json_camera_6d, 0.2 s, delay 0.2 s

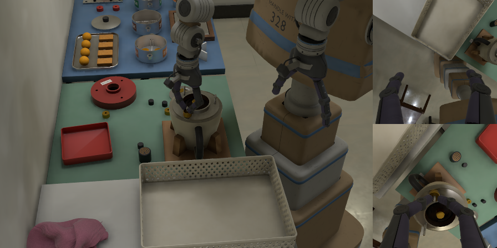R 2 -48 1467, 0 76 65, -74 -44 51, 9, tips 0 -13 145, 0 13 145. L 257 -44 1162, 0 76 65, -63 -51 59, 126, tips 0 75 146, 0 -74 147. Base. Camera 1103, 0 -76 -65
{"right": {"position": [0.002, -0.048, 1.467], "rotation": [-0.677, 0.475, -0.562, -0.736, -0.440, 0.514], "gripper": 0.009, "thumb": [0.000, -0.013, 0.145], "index": [0.000, 0.013, 0.145]}, "left": {"position": [0.257, -0.044, 1.162], "rotation": [-0.780, 0.409, -0.473, -0.626, -0.505, 0.594], "gripper": 0.126, "thumb": [0.000, 0.075, 0.146], "index": [0.000, -0.074, 0.147]}, "base": [0.000, 0.000, 0.000]}

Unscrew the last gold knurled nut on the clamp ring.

{"right": {"position": [0.003, -0.042, 1.471], "rotation": [-0.672, 0.478, -0.566, -0.740, -0.435, 0.512], "gripper": 0.035, "thumb": [0.000, -0.026, 0.146], "index": [0.000, 0.024, 0.147]}, "left": {"position": [0.257, -0.044, 1.162], "rotation": [-0.780, 0.408, -0.474, -0.626, -0.505, 0.594], "gripper": 0.126, "thumb": [0.000, 0.075, 0.146], "index": [0.000, -0.074, 0.147]}, "base": [0.000, 0.000, 0.000]}
